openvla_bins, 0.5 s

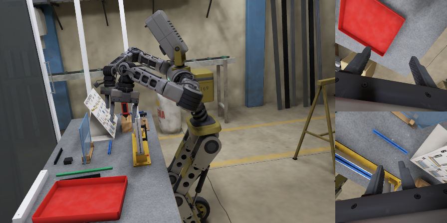R -340 -28 1646, -2 99 17, -80 -12 58, 29. L -188 32 1171, -12 98 14, 95 7 31, 78. Base. Camera 1436, -8 -95 -31

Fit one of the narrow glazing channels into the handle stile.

122 193 140 108 63 111 68 128 128 128 128 128 128 182 128 128 128
